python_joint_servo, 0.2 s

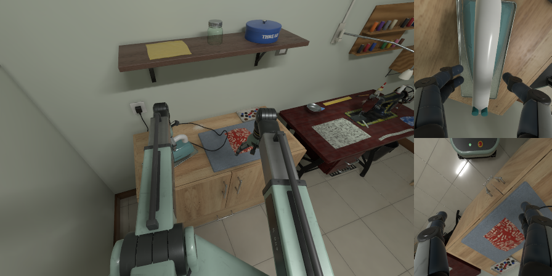R joints -24 96 137 0 -96 -66, 555 58 212, 0 0 -100, 0 100 0, 126, tips 0 -75 146, 12 74 147, -12 74 147. L joints 36 87 146 0 -87 32, 506 507 124, 0 0 -100, -37 -93 0, 70, tips 0 44 146, 12 -42 146, -12 -43 147. Torso joints 686. Camera 32 37 856, 61 30 -73, 44 -90 0
right.servo_j([-0.423, 1.681, 0.137, -0.001, -1.681, -1.148])
right.gripper.move(0.126)
right.move_thumb(0.000, -0.075, 0.146)
right.move_index(0.012, 0.074, 0.147)
right.move_middle(-0.012, 0.074, 0.147)
left.servo_j([0.635, 1.524, 0.146, -0.002, -1.521, 0.559])
left.gripper.move(0.070)
left.move_thumb(0.000, 0.044, 0.146)
left.move_index(0.012, -0.042, 0.146)
left.move_middle(-0.012, -0.043, 0.147)
torso.move(0.686)

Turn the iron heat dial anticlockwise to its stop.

left.servo_j([0.636, 1.618, 0.146, -0.002, -1.616, 0.525])
left.gripper.move(0.090)
left.move_thumb(0.000, 0.055, 0.145)
left.move_index(0.012, -0.053, 0.146)
left.move_middle(-0.012, -0.053, 0.147)
